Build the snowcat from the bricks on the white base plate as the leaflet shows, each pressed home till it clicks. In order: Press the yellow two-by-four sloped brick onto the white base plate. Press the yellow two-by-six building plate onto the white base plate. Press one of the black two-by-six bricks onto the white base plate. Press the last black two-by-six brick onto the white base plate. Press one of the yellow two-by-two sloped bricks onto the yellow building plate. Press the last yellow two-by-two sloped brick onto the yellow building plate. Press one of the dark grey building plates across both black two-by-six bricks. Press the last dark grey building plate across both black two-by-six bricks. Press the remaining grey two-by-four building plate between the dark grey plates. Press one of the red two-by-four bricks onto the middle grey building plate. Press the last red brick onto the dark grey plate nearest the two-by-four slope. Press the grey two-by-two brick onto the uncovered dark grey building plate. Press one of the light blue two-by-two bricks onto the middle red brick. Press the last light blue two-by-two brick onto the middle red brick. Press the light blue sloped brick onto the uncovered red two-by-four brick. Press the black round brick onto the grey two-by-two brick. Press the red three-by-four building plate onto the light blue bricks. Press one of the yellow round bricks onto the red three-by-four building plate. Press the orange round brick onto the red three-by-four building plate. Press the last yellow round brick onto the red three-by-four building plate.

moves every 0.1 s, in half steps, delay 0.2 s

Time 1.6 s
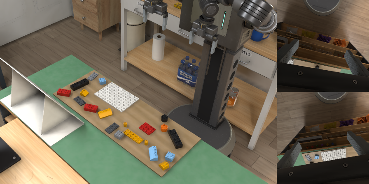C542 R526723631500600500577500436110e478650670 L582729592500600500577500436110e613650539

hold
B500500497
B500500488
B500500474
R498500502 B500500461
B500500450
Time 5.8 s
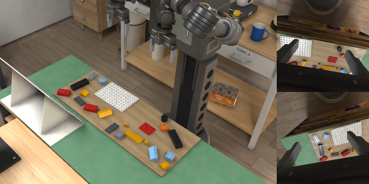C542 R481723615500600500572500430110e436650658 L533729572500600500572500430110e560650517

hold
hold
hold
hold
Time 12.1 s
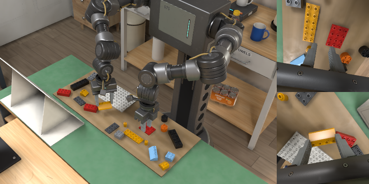C542 R468775542499600500401499485057e456684600 L516778504500600500565500576028e572685495

R500498555502588500500e464490537
R500498555502588500500e466492537
R500500557502590500500e464498539
R498500557500590500500e467492540
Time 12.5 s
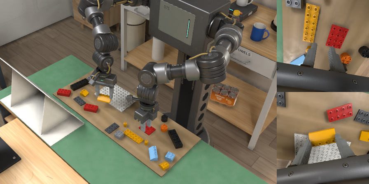C542 R468774553500600500411500545057e448682608 L516778504500600500565500576028e572685495

R498500557500588500500e472488537
R500500555500588500500e472492537
R500502555502588500500e470504538
R500504555502590500500e472500537
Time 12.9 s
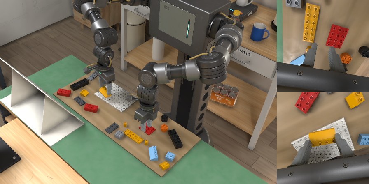C542 R467774564500600500454500589057e442680616 L516778504500600500565500576028e572685495

R498508555500590500500e478494534
R499512551500588500500e479498532
R499520541500584498500
R500524524500576498500
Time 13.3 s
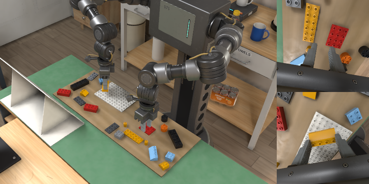C542 R467775575499600500514500599057e437680623 L516778504500600500565500576028e572685495

R500524510502560500500
R501522504502542500500
R500516500500524500500
R500510500
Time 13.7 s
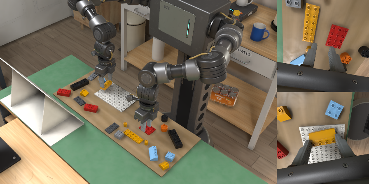C542 R467779580500600500559500581057e435686625 L516778504500600500565500576028e572685495

R500504500
hold
hold
hold
